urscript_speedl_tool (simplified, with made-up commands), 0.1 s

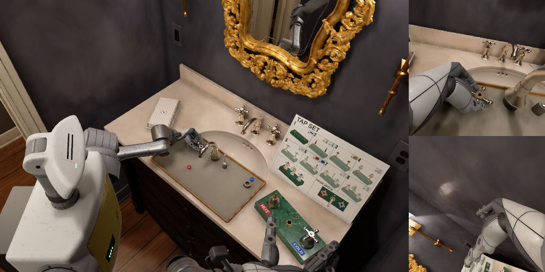R 182 600 290, 50 13 85, 86 3 -51, 104, tips 9 -10 133, 25 112 135, 7 113 135, -11 113 131. L -30 1258 1075, 63 73 -25, -36 0 -93, 16, tips 15 -28 135, 17 -74 135, 7 -47 80, -11 -43 71. Base. Camera 1288, 0 74 67, 100 1 0

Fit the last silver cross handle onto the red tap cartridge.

right: speedl(in_tool([0.000, 0.000, 0.000, 0.00, 0.00, 0.00]), a=5)
right: rq_move(0)
right: set_thumb([0.000, 0.000, 0.000])
right: set_index([0.000, 0.000, 0.000])
right: set_middle([0.000, 0.000, 0.000])
right: set_ring([0.000, 0.000, 0.000])
left: speedl(in_tool([-0.001, 0.000, 0.005, 0.00, 0.00, 0.00]), a=5)
left: rq_move(215)
left: set_thumb([0.000, 0.000, 0.000])
left: set_index([0.000, 0.000, 0.000])
left: set_middle([0.000, 0.000, 0.000])
left: set_ring([0.000, 0.000, 0.000])
set_base([0.000, 0.000, 0.00])
